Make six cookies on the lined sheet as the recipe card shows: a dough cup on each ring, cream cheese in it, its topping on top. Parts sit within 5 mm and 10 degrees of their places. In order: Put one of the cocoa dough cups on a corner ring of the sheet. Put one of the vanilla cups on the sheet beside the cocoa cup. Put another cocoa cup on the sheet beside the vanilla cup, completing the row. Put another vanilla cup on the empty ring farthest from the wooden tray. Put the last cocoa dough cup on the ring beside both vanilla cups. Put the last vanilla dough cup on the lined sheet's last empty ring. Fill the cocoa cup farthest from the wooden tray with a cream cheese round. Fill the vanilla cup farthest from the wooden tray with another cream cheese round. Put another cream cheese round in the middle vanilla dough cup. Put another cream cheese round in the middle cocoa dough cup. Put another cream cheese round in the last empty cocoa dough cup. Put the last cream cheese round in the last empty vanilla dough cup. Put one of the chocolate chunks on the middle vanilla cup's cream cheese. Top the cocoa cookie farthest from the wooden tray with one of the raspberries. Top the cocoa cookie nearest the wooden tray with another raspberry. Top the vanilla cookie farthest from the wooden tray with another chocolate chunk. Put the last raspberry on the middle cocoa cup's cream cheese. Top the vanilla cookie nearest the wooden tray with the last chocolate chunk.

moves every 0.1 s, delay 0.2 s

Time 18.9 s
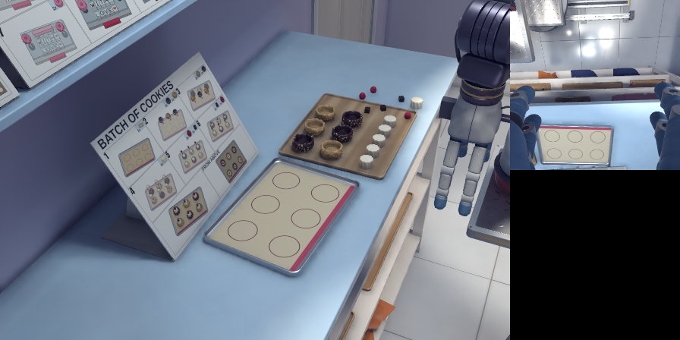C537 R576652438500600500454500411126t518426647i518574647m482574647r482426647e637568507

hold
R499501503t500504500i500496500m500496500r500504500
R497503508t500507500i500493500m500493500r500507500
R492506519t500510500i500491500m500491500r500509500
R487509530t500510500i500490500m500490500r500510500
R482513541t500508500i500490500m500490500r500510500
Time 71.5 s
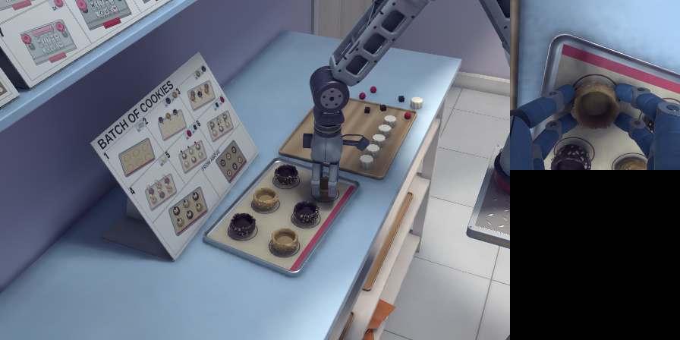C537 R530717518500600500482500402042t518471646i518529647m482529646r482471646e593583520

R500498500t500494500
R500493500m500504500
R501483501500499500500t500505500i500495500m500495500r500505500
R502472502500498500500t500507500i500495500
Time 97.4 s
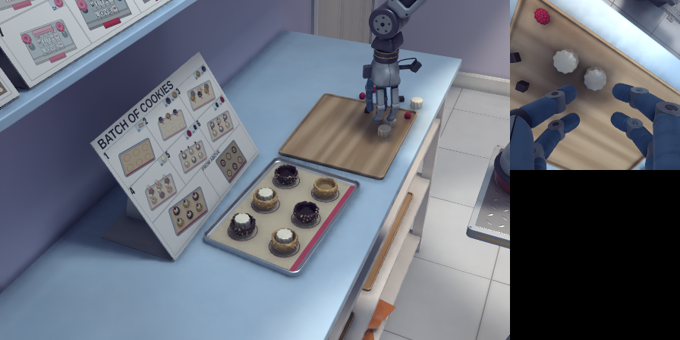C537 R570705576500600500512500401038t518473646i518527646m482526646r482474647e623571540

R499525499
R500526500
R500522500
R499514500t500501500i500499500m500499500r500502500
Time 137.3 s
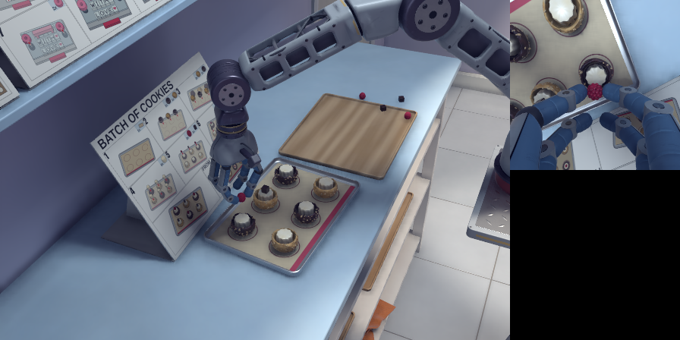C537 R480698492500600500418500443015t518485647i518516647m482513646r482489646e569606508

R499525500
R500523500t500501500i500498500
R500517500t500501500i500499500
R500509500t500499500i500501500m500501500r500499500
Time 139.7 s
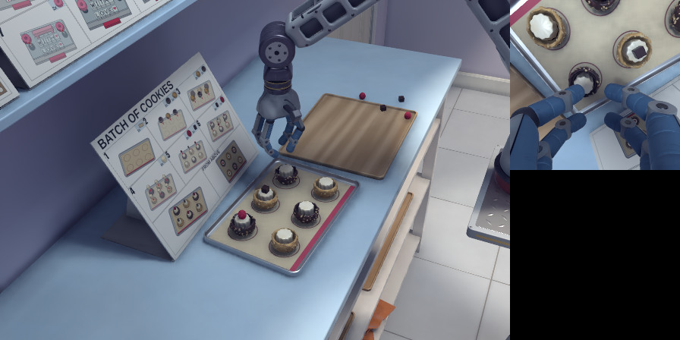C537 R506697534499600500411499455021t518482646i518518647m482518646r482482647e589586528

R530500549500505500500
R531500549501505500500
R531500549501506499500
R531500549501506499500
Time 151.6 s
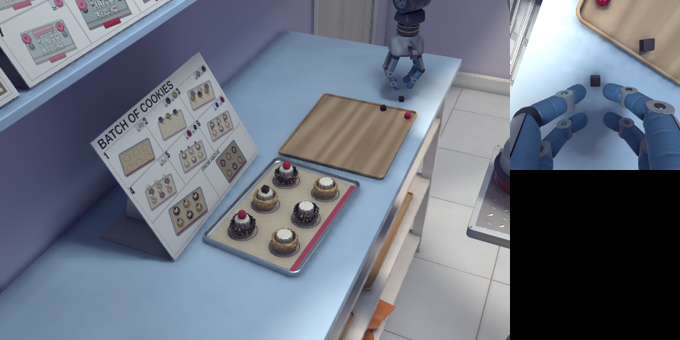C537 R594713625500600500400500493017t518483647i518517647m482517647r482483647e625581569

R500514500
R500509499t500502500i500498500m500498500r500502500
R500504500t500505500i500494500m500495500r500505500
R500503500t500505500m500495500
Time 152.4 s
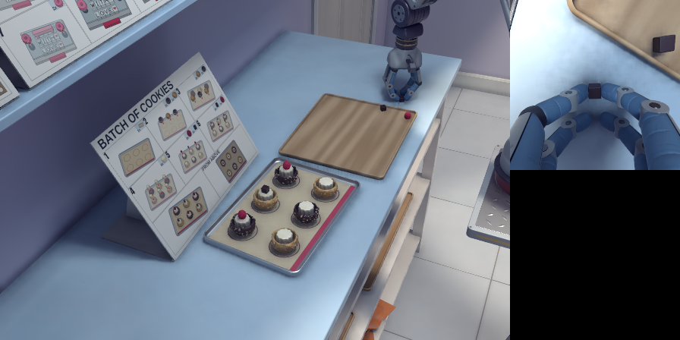C537 R594720625500600500400500493011t518487647i518514648m482510647r482489647e623583573

R500494500m500498500r500503500
R500485500t500504499i500493498m500495497r500505498
R499470498500498500500t500505498i500492497m500494496r500506496
R497458495500497500500r500506497
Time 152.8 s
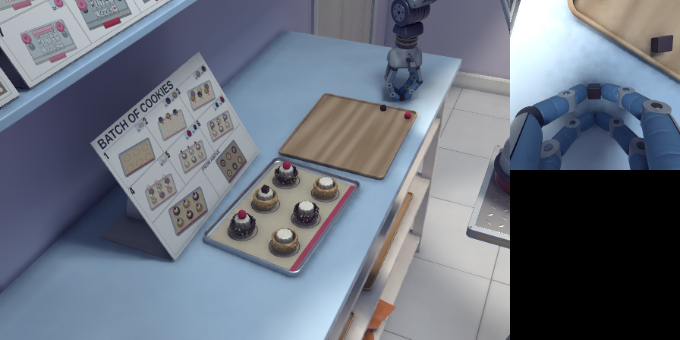C537 R594718625500600500400500493011t518486646i518513647m482506647r482493647e624582572

R491451487500495500500t500505498
R486453478500494500500
R478462466500492500500i500493498
R474474458499492500500
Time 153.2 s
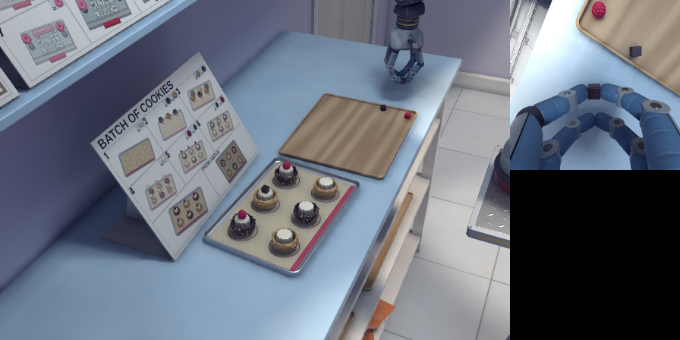C537 R591700620500600500401500487010t518486646i518512646m482506646r482493646e629575558

R470487452499492500500
R469495450500492500500
R468500450500491500500
R468500450499491500500
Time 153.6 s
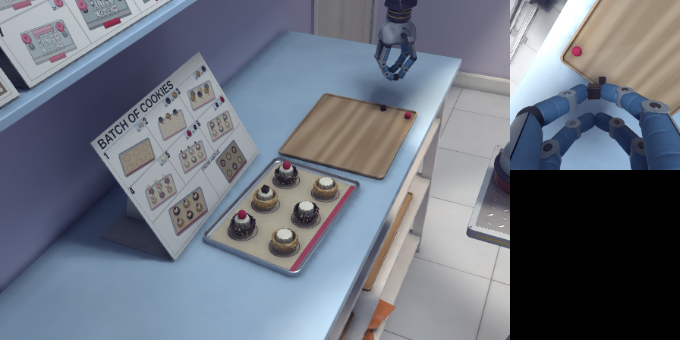C537 R580693602500600501403500476010t518486646i518512647m482506646r482493646e629571546

R468501450499491500500
R468500450499490501500
R468500450499490501500
R468500450499490500500
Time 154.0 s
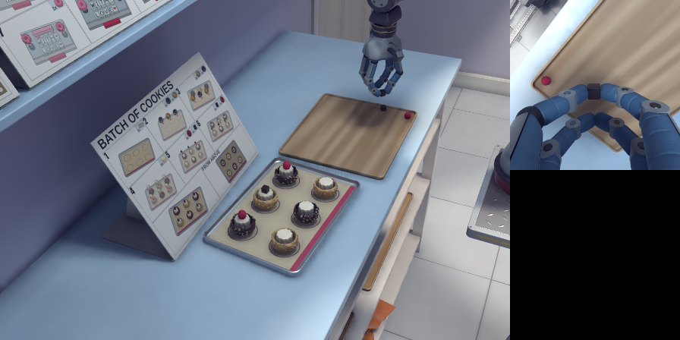C537 R567693582500600501407501463010t518486646i518512647m482506646r482493646e627570539

R468501449499490500500
R468500449499490501500
R468500450499491501500
R467500450499491501500
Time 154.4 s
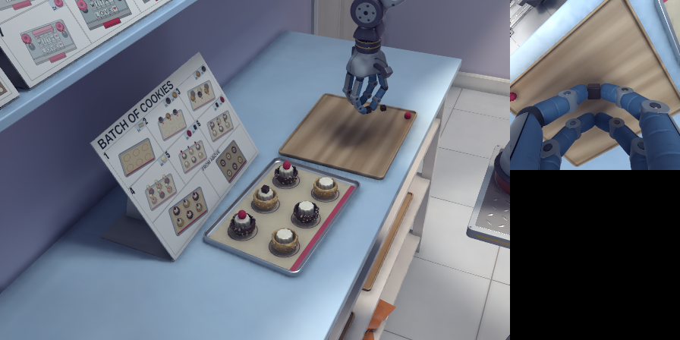C537 R554693561500600500413501451010t518486646i518512647m482506646r482493646e623571533

R467500450499490500500
R468500450499490500500
R468500450499490500500
R468500450499491501500
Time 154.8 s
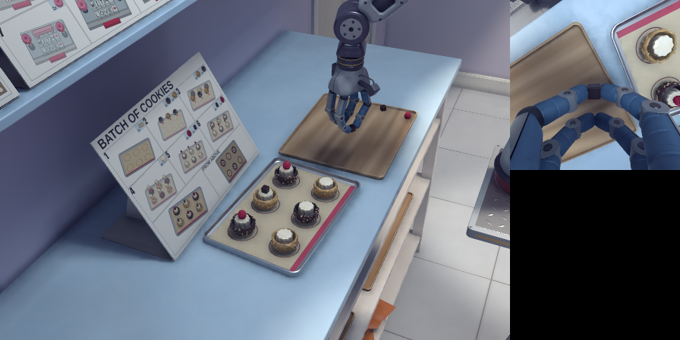C537 R541692541501600500420501440010t518486646i518512647m482506646r482493646e615572528

R468500450500491501500
R468500450500491500500
R468500450499491500500
R468500450499491500500
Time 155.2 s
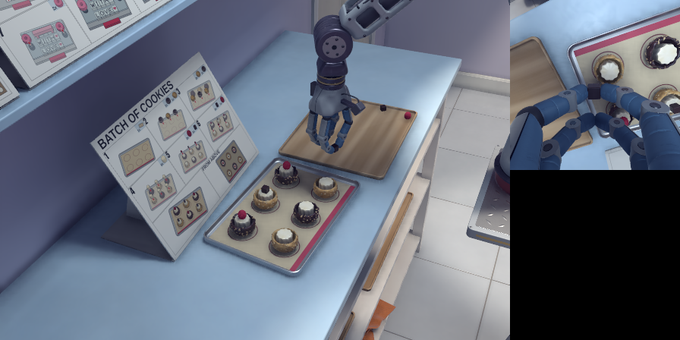C537 R528693520500600501429501430010t518486646i518512647m482506646r482493646e606576522

R468500450499491501500
R468502450499491501500
R468502450499492501500
R469504450500492500500
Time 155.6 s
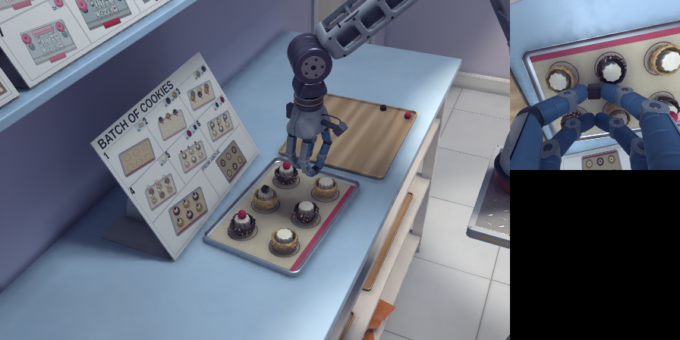C537 R515693500500600500438500422010t518486646i518512647m482506646r482493646e596582514

R471506453500493500500
R474509459500494500500
R481511471499496501500
R489511483499497501500
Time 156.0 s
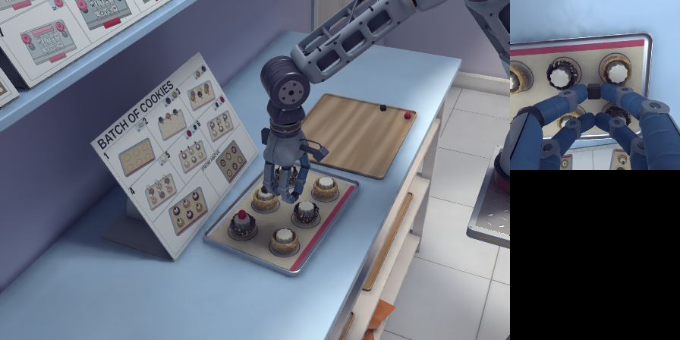C537 R504695481501600501446501416010t518486646i518512647m482506646r482493646e585590504

R496507494
hold
hold
hold
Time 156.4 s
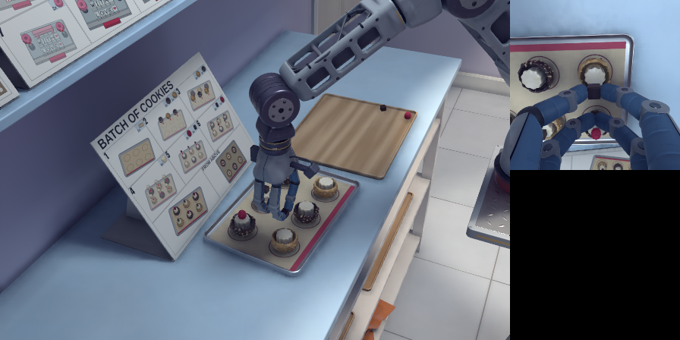C537 R501698477500600500448500414010t518486646i518512647m482506646r482493646e582593502

R500508500
R500516500
R500524500
R500525500500501500500t500504499i500494498m500496498r500504498
R500521500t500501500i500498500m500499500r500501500
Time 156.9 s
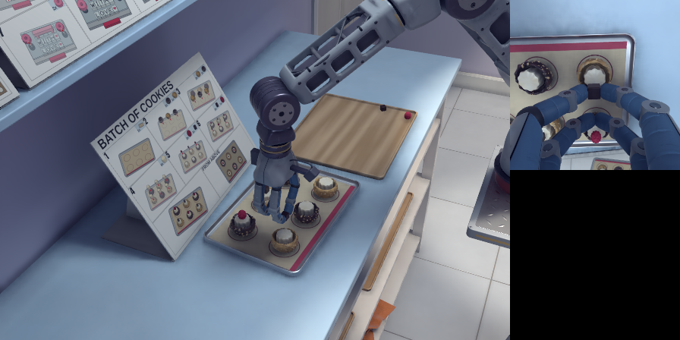C537 R501702477500600500448500414010t518486646i518512647m482506646r482493646e580595501

R500513500t500499500i500501500m500501500r500499500
R499507500
Rt500499500m500501500r500499500
R500501500t500499500i500501500m500501500r500499500
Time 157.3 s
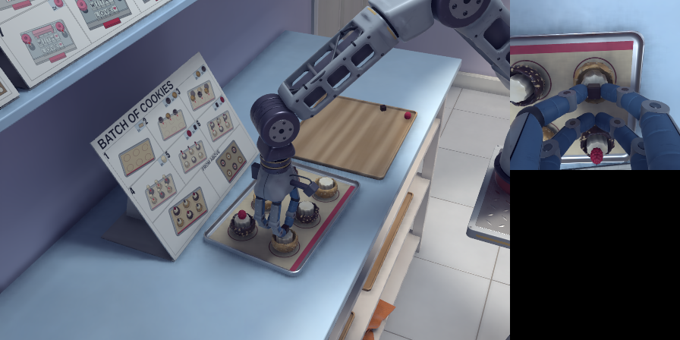C537 R501710477500600500448500415012t518485646i518514647m482507646r482492646e578597501

Rt500497500i500503500m500503500r500497500
hold
R500499500m500506500r500494500
R500494500m500507500r500494500
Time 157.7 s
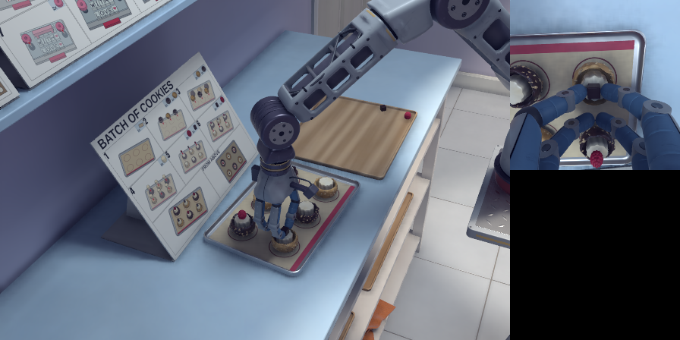C537 R501710477500600500448500415016t518483646i518515647m482509646r482490646e578598501

R501487501r500494500
R504477506t500501500m500504500
R509471513
R519473526500499500500
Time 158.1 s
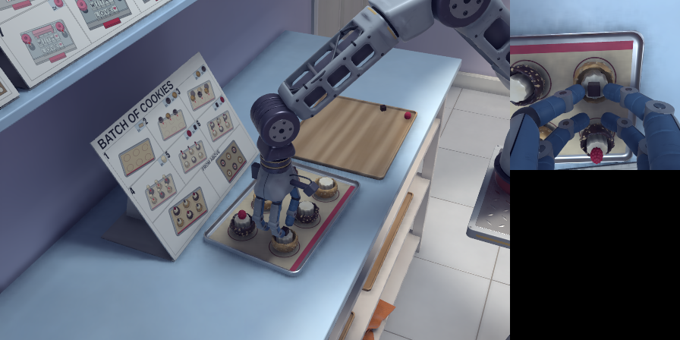C537 R501707477500600500448500415019t518482646i518517647m482516646r482484646e580595502

R528481537
R533490544500498499500
R534495545
R533499545501498500500
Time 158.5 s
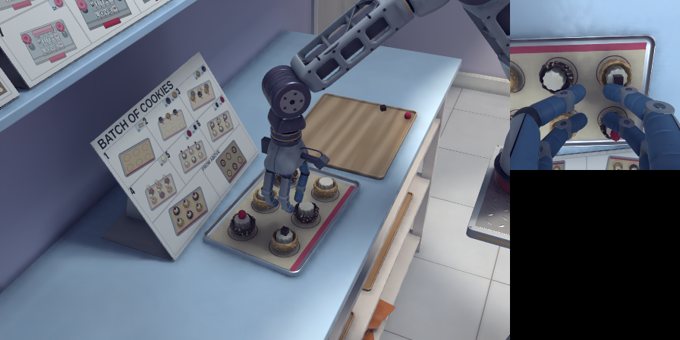C537 R509697489499600500448499414018t518483646i518517647m482517646r482483646e591585509

R534500545
R534500545500498500500
R534500545
R534500545501498499500
